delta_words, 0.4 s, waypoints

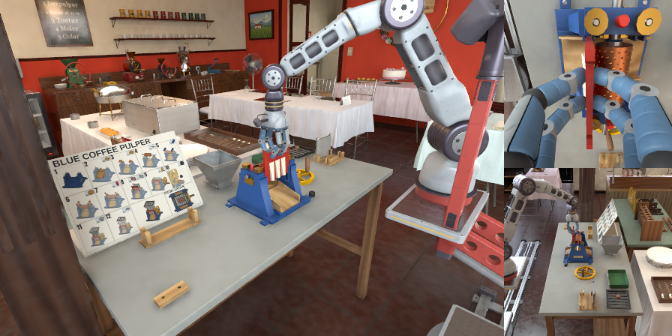R 65 339 954, 0 100 1, -72 -1 70, 2, tips 19 -7 147, 18 11 146, -18 10 146, -18 -8 147. Base. Camera 550, -1 38 92, 100 3 0

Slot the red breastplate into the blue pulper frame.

R down 10 tipaway 0 close 2t500519489i500471483m500476488r500522489 B500500500
